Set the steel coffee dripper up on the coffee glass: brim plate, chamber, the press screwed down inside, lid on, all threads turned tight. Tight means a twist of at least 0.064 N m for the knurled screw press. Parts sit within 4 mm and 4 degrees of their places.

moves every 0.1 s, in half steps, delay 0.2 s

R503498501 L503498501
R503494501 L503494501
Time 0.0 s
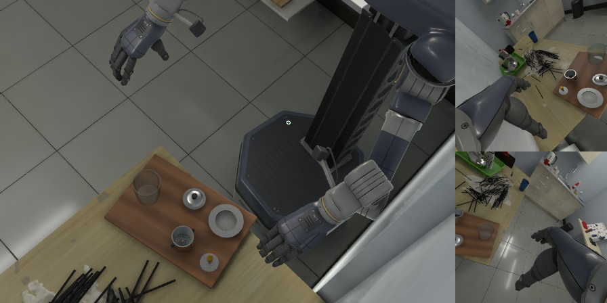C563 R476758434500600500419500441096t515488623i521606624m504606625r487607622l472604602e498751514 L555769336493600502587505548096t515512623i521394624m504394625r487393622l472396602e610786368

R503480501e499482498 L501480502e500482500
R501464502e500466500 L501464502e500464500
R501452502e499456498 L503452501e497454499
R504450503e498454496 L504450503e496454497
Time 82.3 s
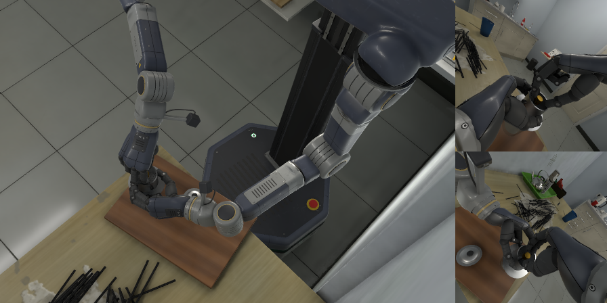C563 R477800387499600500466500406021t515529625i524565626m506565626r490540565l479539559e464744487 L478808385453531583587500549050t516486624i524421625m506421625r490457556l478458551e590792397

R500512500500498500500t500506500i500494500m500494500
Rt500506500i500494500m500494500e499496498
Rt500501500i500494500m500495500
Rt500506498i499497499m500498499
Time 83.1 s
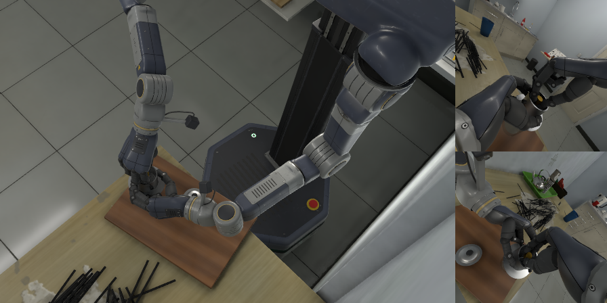C563 R477802386500600500466500406008t515535625i524558626m506557625r490540565l479539558e464745487 L478808385453531583587500549050t515486624i524421625m506421625r490457556l478458551e590792397

R500500500500560500500r500500497l501501498e513526463
R500500500500562500500i497489496r500500497l500500498
R501498502501564502500t505522491r500500497l500500498
R501500502501564502500e520516444 L501500502
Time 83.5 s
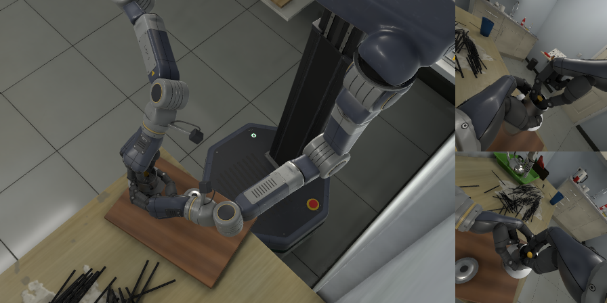C563 R477802386500600500434500425006t513536624i524557625m506557625r490540562l479540556e467750482 L478808385453531583587500549050t515486624i524421625m506420625r490457556l478458551e590792397

R501500502500562500500r500501497l500501498 Lt502478496i500513498m499511497
R502498504500562500500
R502500504501562502500e527510440
R502500504501558502500t510521492m500488494r499501498l500501498 L502498499
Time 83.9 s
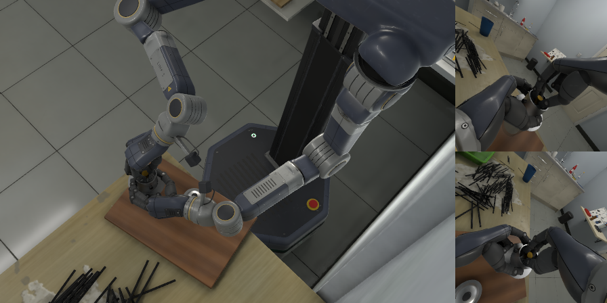C563 R477802386500600499406500465005t511537624i524556625m506557625r490540558l479540553e471754471 L477808385454531583587500549050t516486624i524421625m506421625r490457556l478458551e590792397

R502500504502536499500
R502500504502512499500
Rt512522492i498490496r500502499
R502500504500500500500
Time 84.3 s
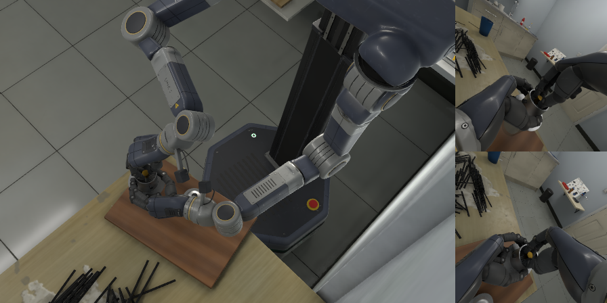C563 R477802387500600500400500498005t510537624i524556625m506558625r490541556l478541551e476756460 L477808385454531583587500548050t516486624i525421625m506421625r490457556l478458551e590792397

Rt513522492
Rt510516495i498492497m499491496
R501498502t503505499i499497499m500497499
R501496502t499499500i499501500m500501500r500499500
